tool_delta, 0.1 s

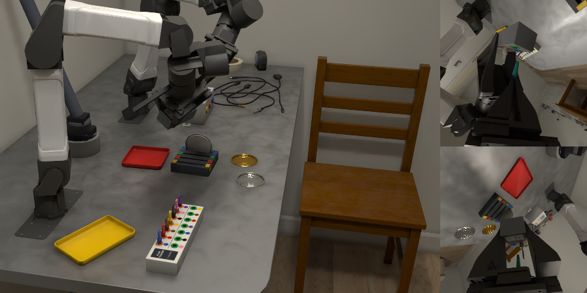R -107 490 1157, -3 75 66, -70 -49 52, 40. L -38 426 1181, -31 55 -77, 89 45 -5, 2. Camera 656, 1 43 90, 100 -2 0

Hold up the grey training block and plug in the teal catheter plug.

R500500500500500500490 L503501509499495501498
